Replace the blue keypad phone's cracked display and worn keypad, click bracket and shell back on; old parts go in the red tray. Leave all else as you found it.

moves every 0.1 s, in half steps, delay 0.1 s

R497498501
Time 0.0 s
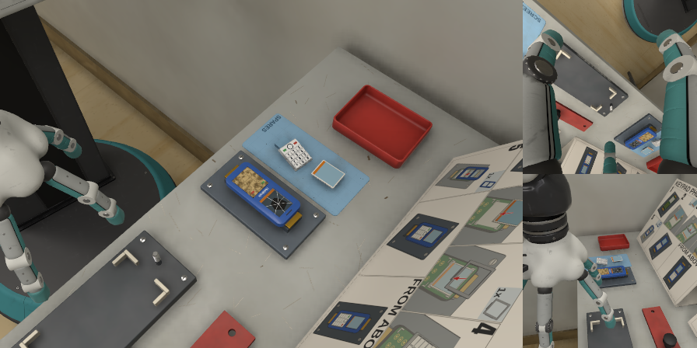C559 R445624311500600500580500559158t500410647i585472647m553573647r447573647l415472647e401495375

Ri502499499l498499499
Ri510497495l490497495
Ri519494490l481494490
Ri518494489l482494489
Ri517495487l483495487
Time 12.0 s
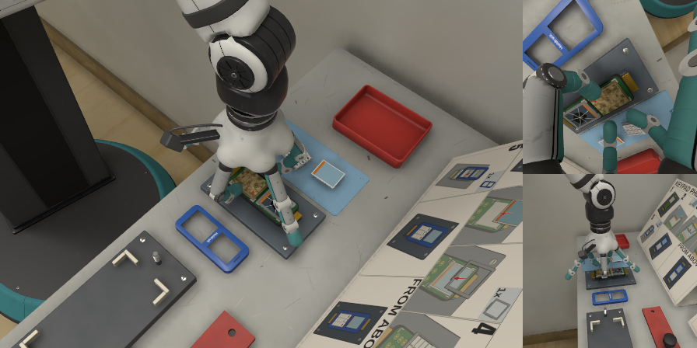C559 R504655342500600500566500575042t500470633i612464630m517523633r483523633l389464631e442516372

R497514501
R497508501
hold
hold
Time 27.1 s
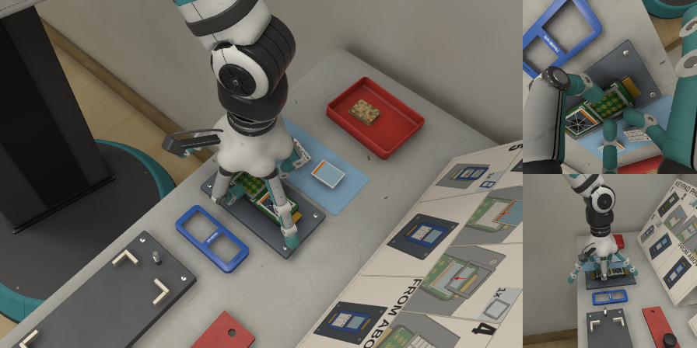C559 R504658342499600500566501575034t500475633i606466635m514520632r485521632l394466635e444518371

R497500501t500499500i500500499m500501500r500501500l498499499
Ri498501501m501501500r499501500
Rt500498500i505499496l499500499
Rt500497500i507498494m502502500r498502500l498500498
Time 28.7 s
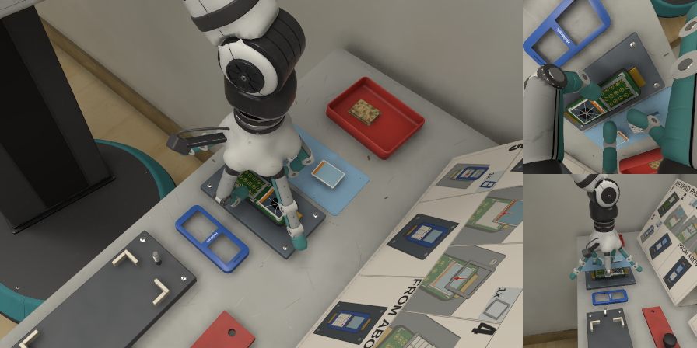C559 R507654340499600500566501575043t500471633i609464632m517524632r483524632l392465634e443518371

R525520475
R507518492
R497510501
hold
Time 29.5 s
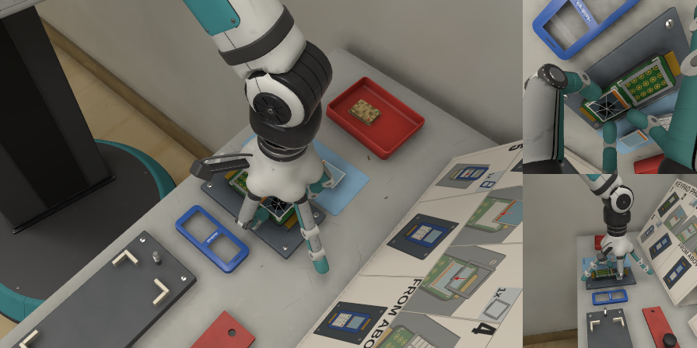C559 R513658334500600500566500575039t500474632i612464629m516523632r484523633l392465633e448524367

Rt500504500m497496500r501498500
R497498501t500499500m500499499
Rt500502498i497501502m499497498r502497498l497499497
Ri494502505l501500501
Rt500503498i494502505m499497498r502497498l503501503
Ri494502504l504501503
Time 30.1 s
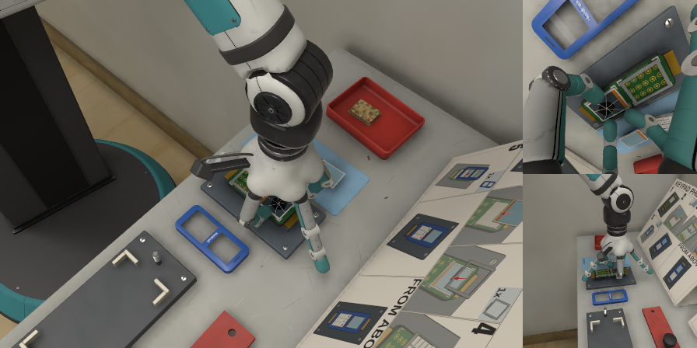C559 R513658334500600500566500575035t500475632i609465632m515522633r485521632l392465634e448524367

Ri494502505m499496498l504501503
Ri494502504l503501502
R497494501i495501503l504501503
R497490501i494502504l504501503
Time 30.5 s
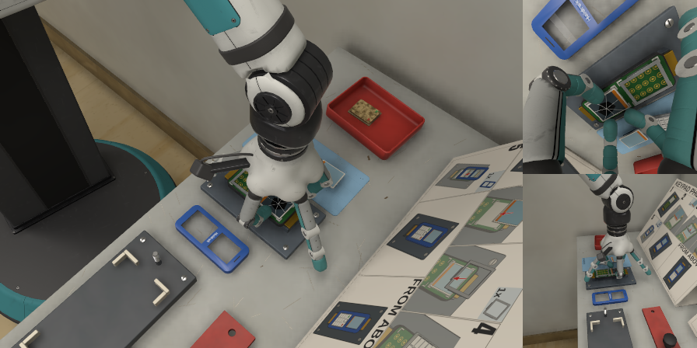C559 R513658334500600500566500575035t500476632i602467637m515522633r486521632l397466638e448524367

R497484501
R497482501i496501503l500501500
Ri496501503r500497499l498500499
Ri496501502l499500499
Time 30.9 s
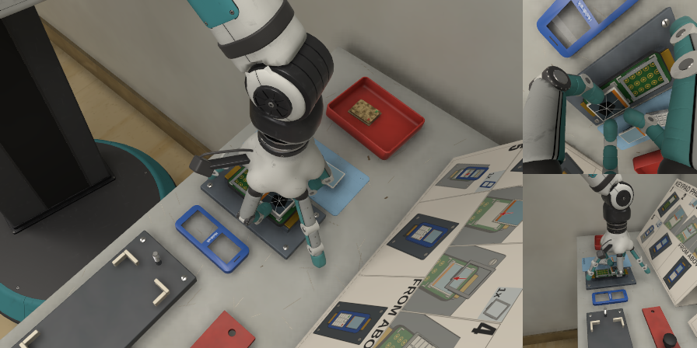C559 R513656334500600500566500575034t500476632i597469641m515521632r486521632l400468640e447523368

Rl501500500
hold
R497494501m499498499r500498499l503501502
R505484507t500503499i502500499l503501502
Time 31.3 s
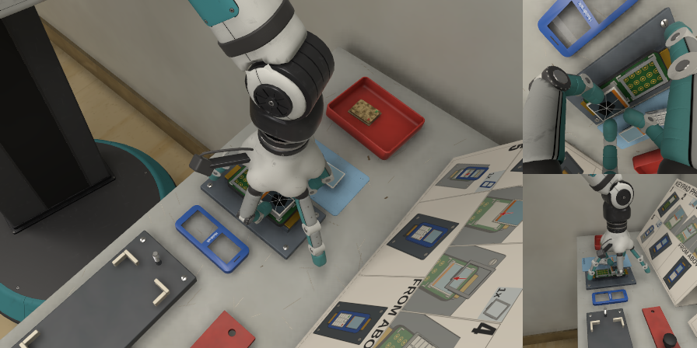C559 R513655334500600500566500575034t500475632i593470643m514521632r486520632l401468640e447523368

R517474519t500502499i504499498m500498499r500499500l502500501
R538476535i505498497l499499499
R557484550i506498497m500499500r499499500l497499498
R566492562i505498497l496499497
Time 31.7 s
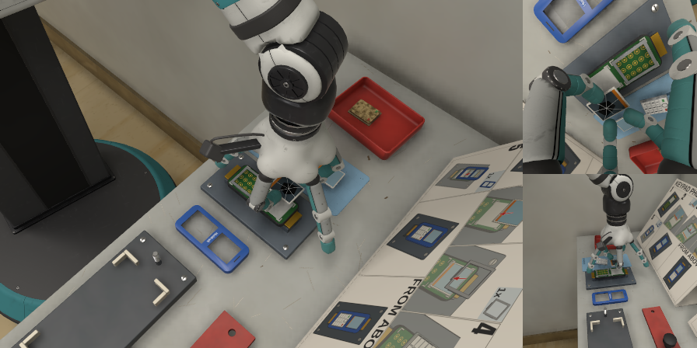C559 R518652338500600500566500575034t500475632i596469641m514521632r485521632l403468641e447522370

R568496566i504499497l496499497
R569498564i503499498l496499497
R569498564i503499498
R569498564i503499498l497499498
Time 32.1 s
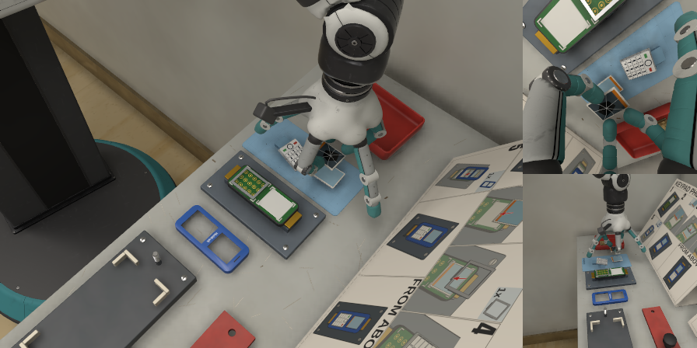C559 R534651352500600500566500575034t500476632i601467638m514521633r485521633l398467638e455528377

R569498564
R566502562
R561508559
R548522545t500501499i501500499
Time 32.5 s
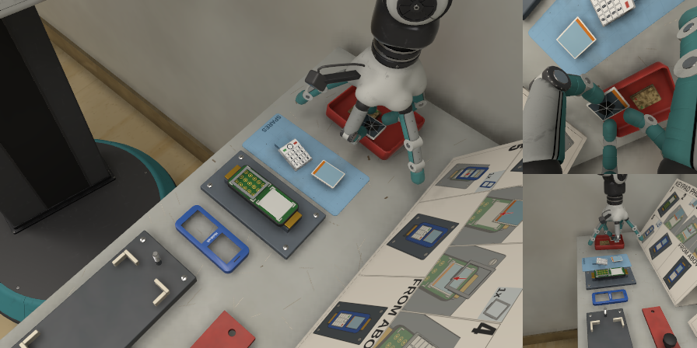C559 R552652368500600500566500575034t500476632i604466636m514521633r485521633l396466636e464541385

R532534532
R516536516m501499499l499500499
R505528507
R499518502
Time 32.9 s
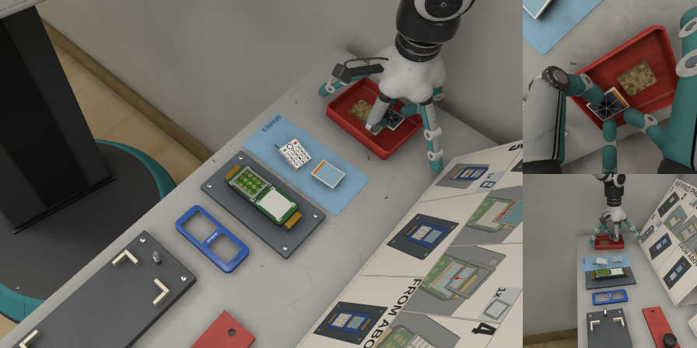C559 R558659373500600500566500575035t500475632i605466636m515521632r485520633l395466636e468549386

R497510501
hold
hold
hold
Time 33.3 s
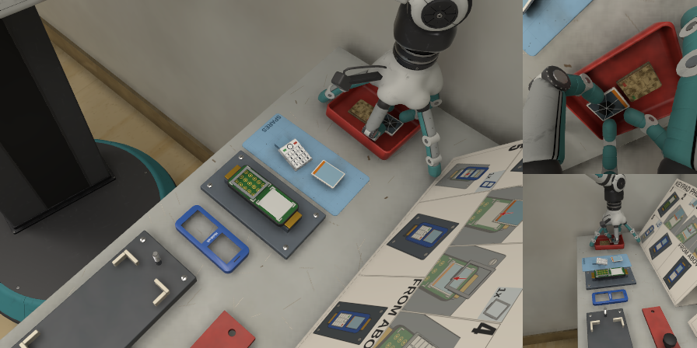C559 R559661374500600500566500575035t500475632i605466635m515521632r485520633l395466635e469550386

hold
R496498500
R496500500t500501500r500499500
Rt500499500m500501500r500501500
R497498501500498500500m501501500r499501500
Rt500498500
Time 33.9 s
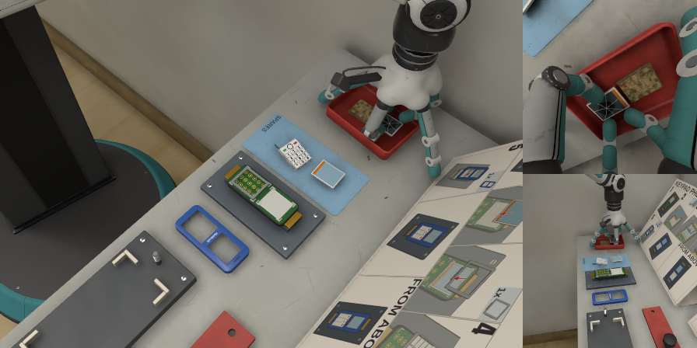C559 R558661373500600500566500575036t500475632i605466635m515521632r485521632l395466635e469550386

Rt500498500m501501500r499502500
Rt500497500m502502500r498503500
R497492501t500497500m501502500r498503500
R498484499t500497500r498503500
R493472496i503499498r499501500l498499498
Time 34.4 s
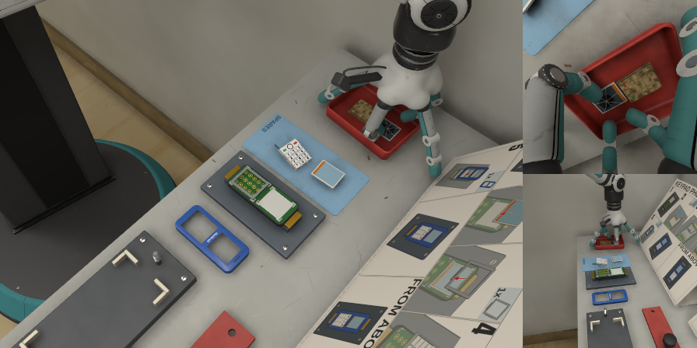C559 R559661374500600500565500576042t500472632i605466635m517523632r483523632l395466635e469550386

R485460489i505498496l495498496
R466458471i506498495r501500500l495498496
R445468451500498500500t500500501i505498496l496499497
R431482436500496500500l497499497
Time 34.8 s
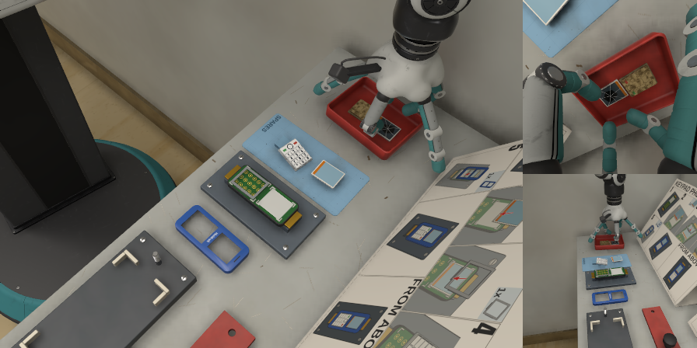C559 R554653369500600500565500576043t500470632i610464631m517523632r482524632l390464632e464539384

R424492427500496500500
R426506431500496500500
R435520440499496502500
R455532461l499500500
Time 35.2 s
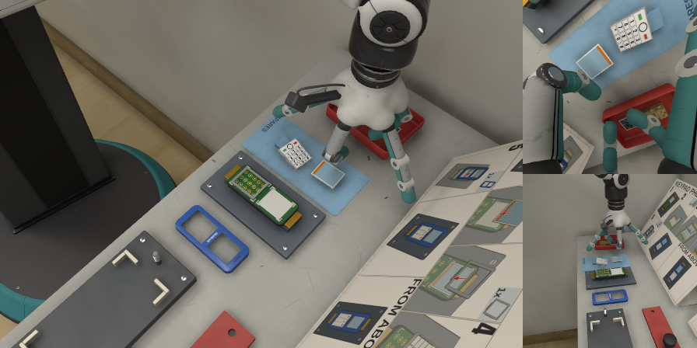C559 R538653354501600500563499578043t500470633i612463630m517523632r483524632l388464629e457531377

R477536480i500500499
R491526495500500500500
R496508500i501500499
hold
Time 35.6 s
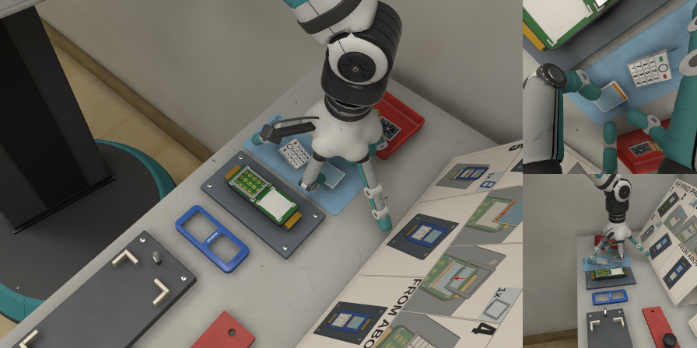C559 R534660350500600500562500578043t500470633i612464630m517523632r483524632l387464629e458533375

hold
R497506501
R497514501
R497514501
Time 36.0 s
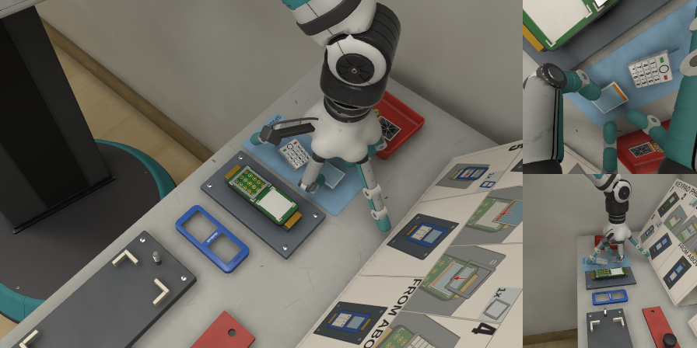C559 R534661350500600500562500578043t500470633i613463629m517523632r483524632l387464629e458533375

R497510501
hold
hold
hold
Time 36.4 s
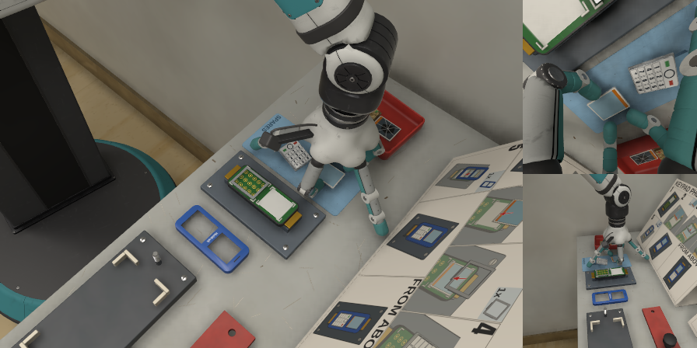C559 R534663350500600500562500578043t500470633i613463629m517523632r483524632l387464629e459535374

Rt500504500m498498501r501497501
Rt500506500m498497501r502496501
Rm497496500r503496500
Rt500505500m497495500r504496500
Rt500500499m499499499r501499499
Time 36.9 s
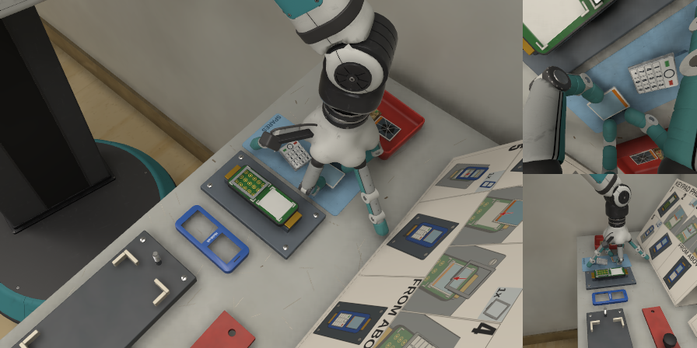C559 R534663350500600500562500578034t500476633i613463629m515521633r485521633l387464629e459535375

Rt500502498i496501504m499498498r501498498l502500502
Ri494502505r500498498l504501504
R498494499t500504498i494502505m499498499l505501504
R498488499i496501503l504501503
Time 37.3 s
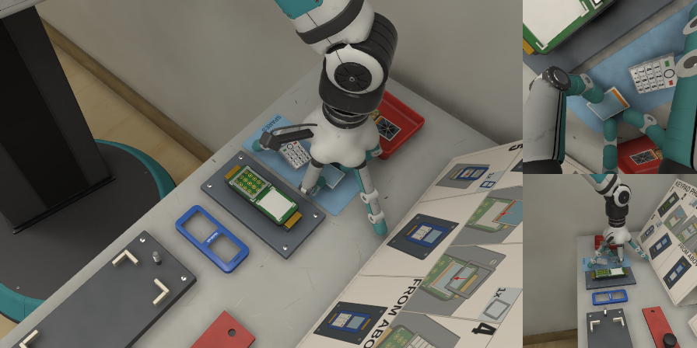C559 R534663350500600500562500578034t500475633i608465633m514520632r486520632l390464632e459535374

R497482501t500503498i495502504r500497499l502501501
R497484501
R497490501
hold
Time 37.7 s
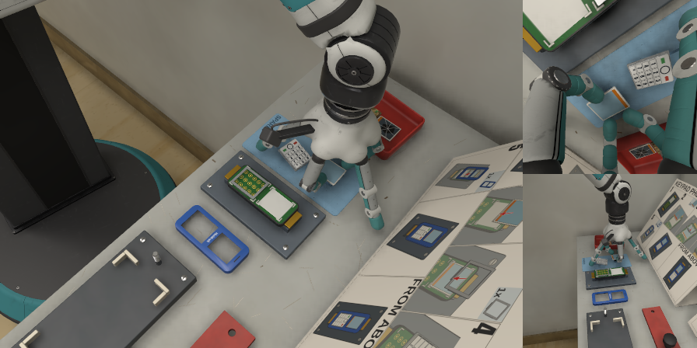C559 R534661350500600500562500578034t500475633i603467637m514520633r486520633l397467638e458533375

Ri499500501m500497499
hold
R494486499
R490466494i500500499m501497499
R472456480
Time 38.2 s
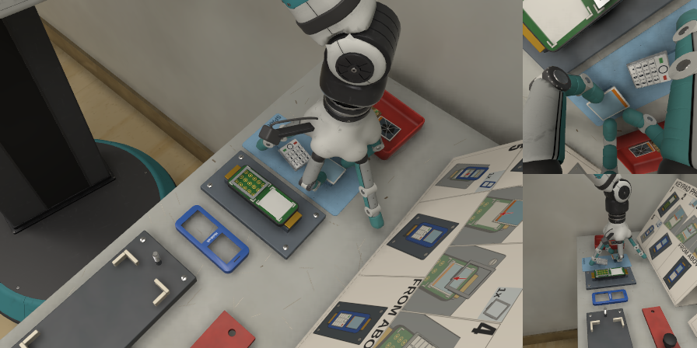C559 R533657350500600500562500578033t500475633i602467638m514520633r486520633l398467638e456531375

R446464458500502500500i500500499r500497500
R428480444500504500500
R423496441500504500500
R435508452499504502500
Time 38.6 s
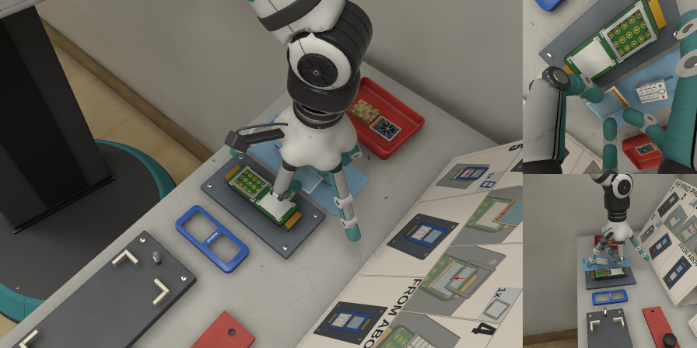C559 R521653341501600500564500577033t500475633i602467637m514520633r486520633l398467638e450525372

R456520468
R477522485
R490516494
R496506500
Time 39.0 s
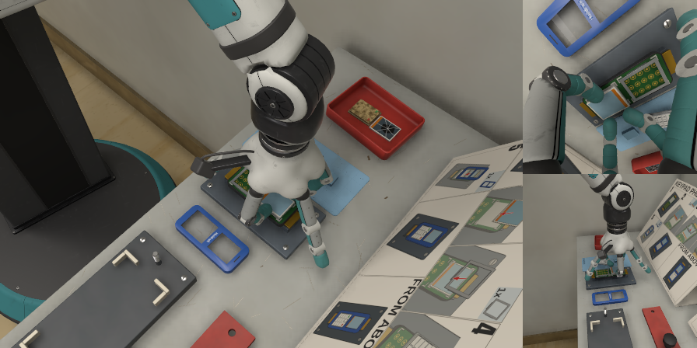C559 R513657334500600500565500576033t500475633i602467637m514520633r486520633l398467638e448524367

R497500501
hold
hold
R498500499t500502499m500499500r500499499l498499498
Rt500501500m500499500r501500500l499500500
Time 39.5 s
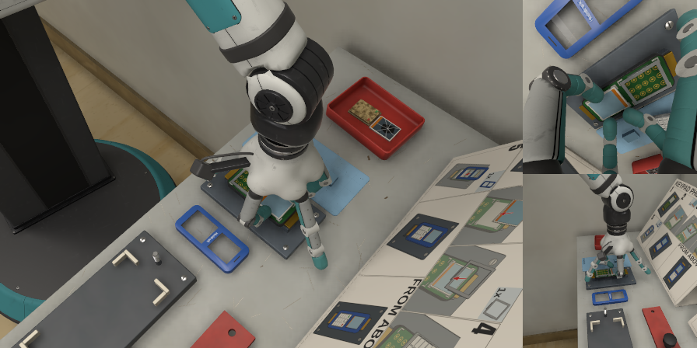C559 R513658334500600500565501576033t500475633i602467637m514520633r486520633l398467638e448524367

Rt500499500m500501500r500501500
Rm501501500r499501500
R497498501t500498500
Rt500498500m502502500r498501500
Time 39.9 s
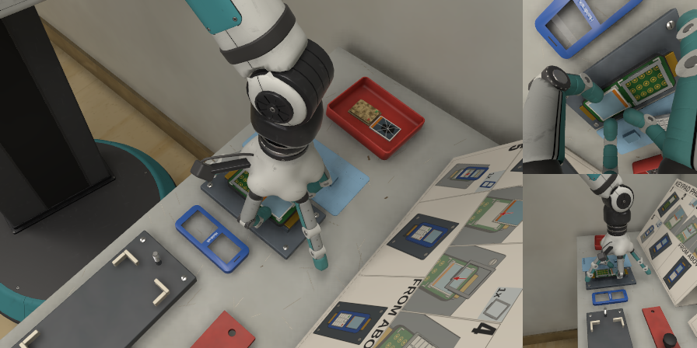C559 R513658334500600500565501576035t500474633i602467637m515521633r486521633l397467638e448524367

Rt500496500m503504500r497504500
Rr497503500
hold
Ri505498497l495498496
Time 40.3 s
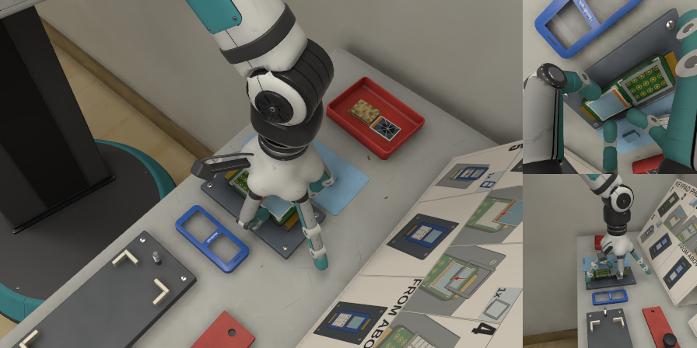C559 R513658334500600500565501576043t500470633i602467637m517524633r483524633l397467638e448524367

R497496501i508497494m500499500l493497494
R497490501i507498495m500499500r500500499l493497494
R495482502i506498495l495498495
R481478513501502498500
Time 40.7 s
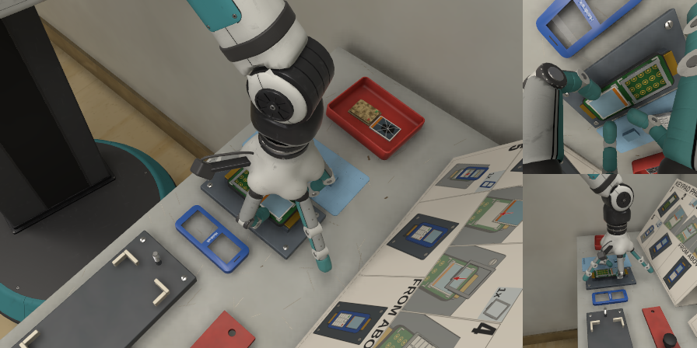C559 R513657334500600500565501576043t500470633i610464632m518524633r483524633l390464632e447524367

R467478525l498500498
R457492535l497499498
R453510538500502500500l498499498
R468520524l497499497
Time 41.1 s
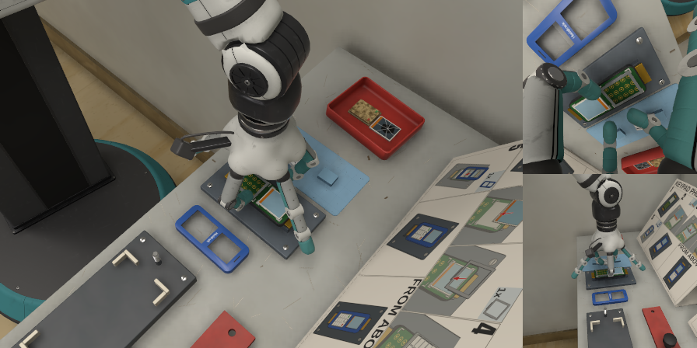C559 R507654340501600500566500576043t500470633i612463630m518524633r483524632l390464632e443518370

R489518508
R496512503
hold
hold
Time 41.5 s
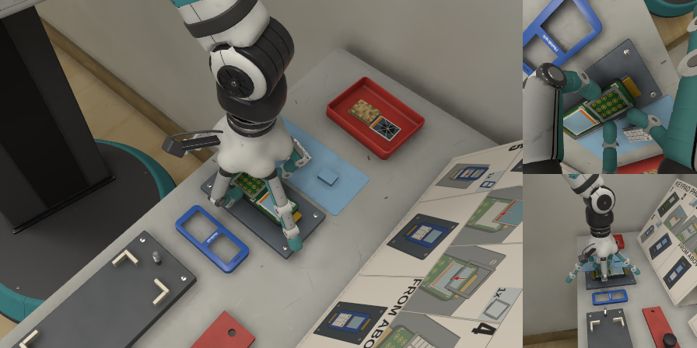C559 R504658343500600500566500575043t500470633i612463630m518524633r483524632l388463629e443518371

hold
Rt500503500m498499500r501499500
R498498499t500506500m497496500r503496500
Rt500506500m497496500
Rt500505500m500500499r503496500
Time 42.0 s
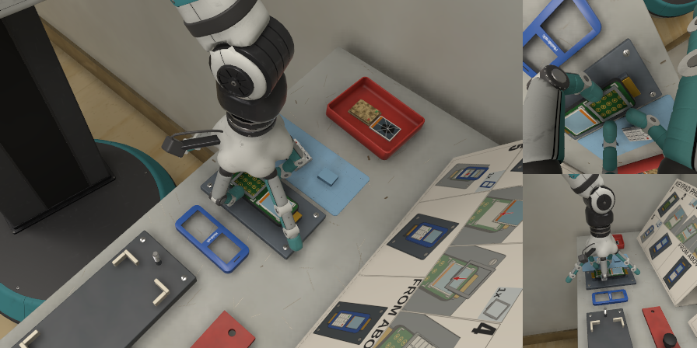C559 R504658342500600500566500575037t500474633i612463630m516522633r484522633l387463629e443518371

Rt500500499m500499500r500499500
Rt500502498i498501502m499498499r501498499l502501502
Ri495502504m498497499l506502505
R497496501i494502505
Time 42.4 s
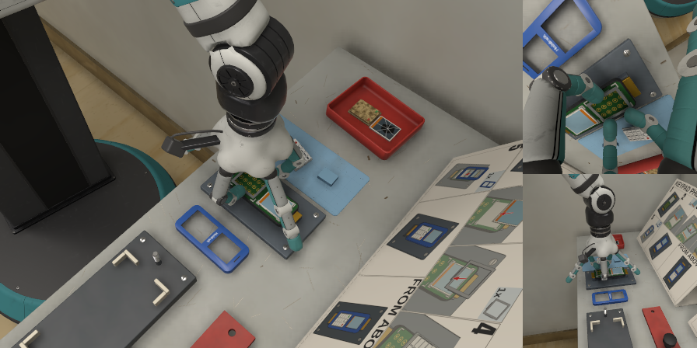C559 R504658342500600500566500575035t500475633i610464632m515521632r485521632l390464631e443518371

R497492501i494502505l506502505
R497486501i494502504l506502505
R497482501i494502504l506502504
hold
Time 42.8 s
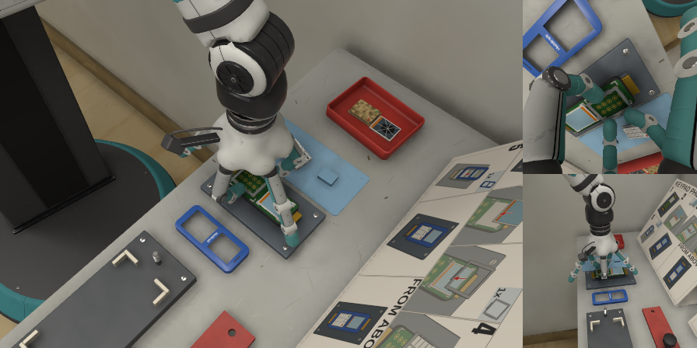C559 R504656342500600500566500575035t500475633i603467637m515521633r485520632l396466637e443517371

Ri498501502l503501502
R497498501
hold
R498496499
R508490491
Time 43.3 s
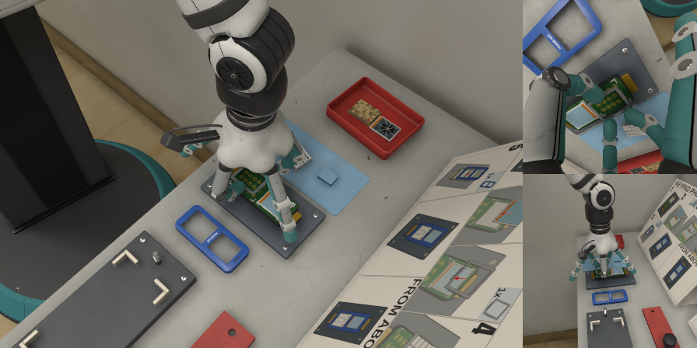C559 R504655343500600500566500575035t500475633i600468639m515521633r485521632l400468639e442516372

R521486480
R535492467
R540500461502500501500
R530510471
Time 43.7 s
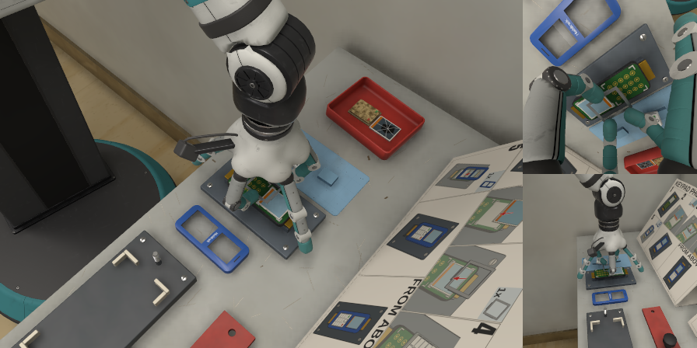C559 R511654336500600501566500575035t500475633i600468639m515521633r485521632l400468639e445521369

R512518486
R502514497
R498508499
hold
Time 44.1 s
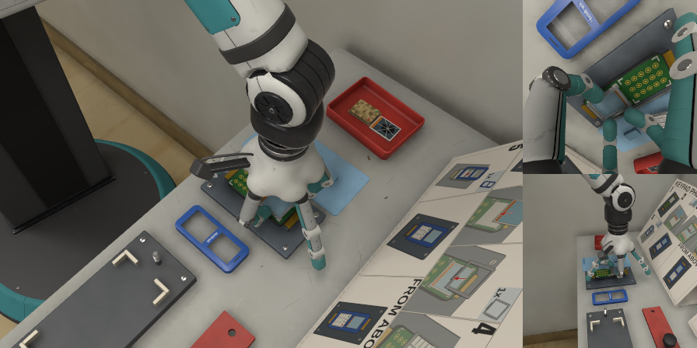C559 R513657334500600501566500575035t500475633i600468639m515521633r485521632l400468639e448524367

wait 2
Rm499498499
Rt500501500m500499500r500499500
Rt500499500m500501500r500501500
Rr499501500
Rt500498500m501501500
Rt500498500m501501500r499502500
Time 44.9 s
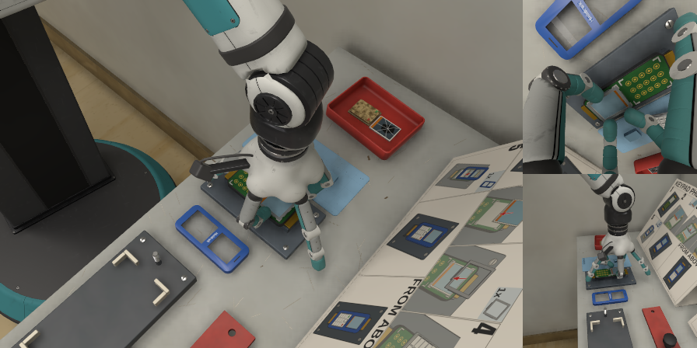C559 R513657334500600501566500575036t500475633i600468639m515521633r485521632l400468639e448524367

Rt500496500i503499498m502503500r498503500l497499498
Ri508497494m502502500r498502500l492497494
Ri509497493l490497493
Ri508497493l492497493
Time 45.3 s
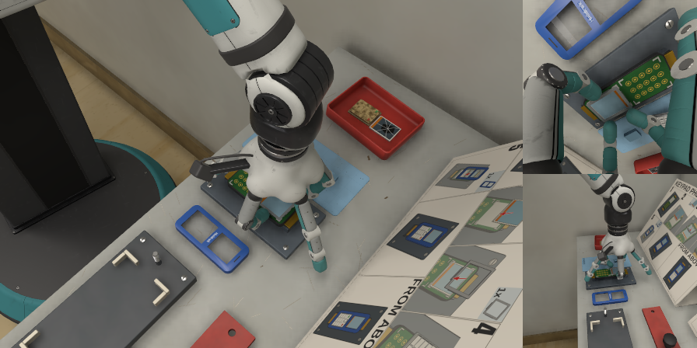C559 R513657334500600501566500575043t500470633i607466635m517524633r483524633l393465635e448524367

Ri505498495l495498495
R497492501498498499500i504499497l497499497
R496488503l497499498
R498490503
